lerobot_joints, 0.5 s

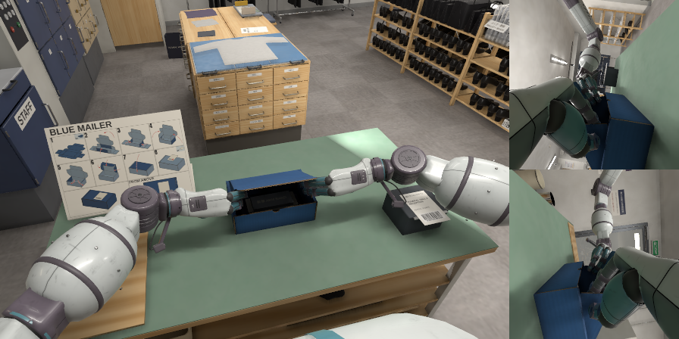R joints 60 46 -52 104 117 -33 -114, 699 -22 926, 63 55 -55, -41 83 37, 7, tips 17 42 152, 30 67 156, 6 72 154. L joints 59 59 -50 97 143 -47 -136, 701 195 925, 60 -57 -55, 43 82 -38, 5, tips 15 -42 152, 29 -66 155, 6 -68 153. Torso joints 481. Base. Camera 89 253 1535, 76 -14 -64, -21 -98 -3
{"right_j1.pos": 59.9, "right_j2.pos": 45.7, "right_j3.pos": -52.4, "right_j4.pos": 104.1, "right_j5.pos": 117.3, "right_j6.pos": -33.1, "right_j7.pos": -113.9, "right_grip.pos": 6, "right_thumb_x.pos": 16.6, "right_thumb_y.pos": 42.4, "right_thumb_z.pos": 151.6, "right_index_x.pos": 29.7, "right_index_y.pos": 67.0, "right_index_z.pos": 155.7, "right_middle_x.pos": 6.4, "right_middle_y.pos": 72.1, "right_middle_z.pos": 154.0, "left_j1.pos": 58.9, "left_j2.pos": 59.0, "left_j3.pos": -50.3, "left_j4.pos": 96.9, "left_j5.pos": 142.9, "left_j6.pos": -46.6, "left_j7.pos": -136.0, "left_grip.pos": 5, "left_thumb_x.pos": 15.2, "left_thumb_y.pos": -41.7, "left_thumb_z.pos": 152.1, "left_index_x.pos": 28.7, "left_index_y.pos": -66.5, "left_index_z.pos": 155.2, "left_middle_x.pos": 6.3, "left_middle_y.pos": -68.5, "left_middle_z.pos": 153.4, "t1.pos": 481.1, "forward.pos": 0.0, "left.pos": 0.0, "turn_left.pos": 0.0}

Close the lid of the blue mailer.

{"right_j1.pos": 59.8, "right_j2.pos": 45.5, "right_j3.pos": -52.3, "right_j4.pos": 103.7, "right_j5.pos": 117.9, "right_j6.pos": -33.7, "right_j7.pos": -114.2, "right_grip.pos": 23, "right_thumb_x.pos": 21.8, "right_thumb_y.pos": 31.8, "right_thumb_z.pos": 152.9, "right_index_x.pos": 29.7, "right_index_y.pos": 79.7, "right_index_z.pos": 154.8, "right_middle_x.pos": 6.4, "right_middle_y.pos": 80.6, "right_middle_z.pos": 154.0, "left_j1.pos": 59.1, "left_j2.pos": 58.7, "left_j3.pos": -50.4, "left_j4.pos": 96.3, "left_j5.pos": 143.1, "left_j6.pos": -47.4, "left_j7.pos": -136.0, "left_grip.pos": 23, "left_thumb_x.pos": 21.6, "left_thumb_y.pos": -30.9, "left_thumb_z.pos": 153.1, "left_index_x.pos": 29.7, "left_index_y.pos": -80.8, "left_index_z.pos": 155.0, "left_middle_x.pos": 6.3, "left_middle_y.pos": -78.6, "left_middle_z.pos": 154.4, "t1.pos": 481.2, "forward.pos": 0.0, "left.pos": 0.0, "turn_left.pos": 0.0}
